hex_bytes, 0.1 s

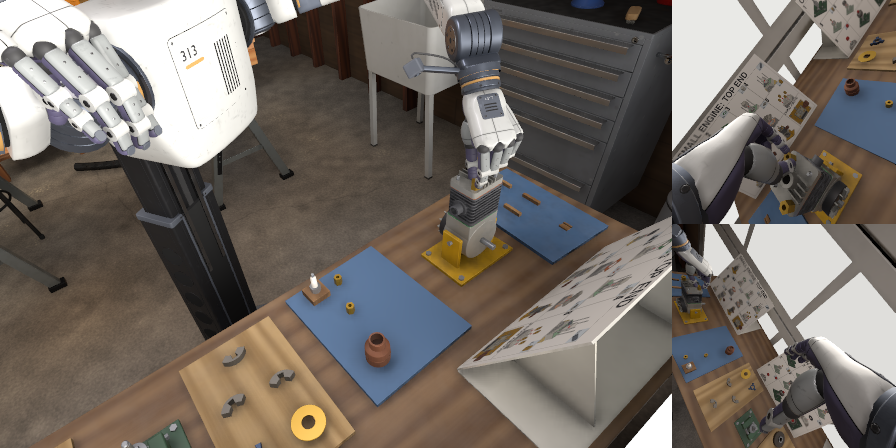R -240 173 363, 0 100 0, 91 0 -41, 96, tips 15 -12 123, 21 106 124, 4 106 125, -13 107 122, -28 104 102. L 190 450 593, 0 100 0, -16 0 99, 2, tips 16 -35 124, 16 -59 125, 7 -45 63, -10 -41 57, -22 -41 51. Base. Camera 668, -7 67 74, 99 10 0

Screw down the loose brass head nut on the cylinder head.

8008008008008008000008008008008008008008008008008008008008008008008008008007FF7FF7EAFFF7F682F80C7FA7CF80E800800800800800800800800800800800800
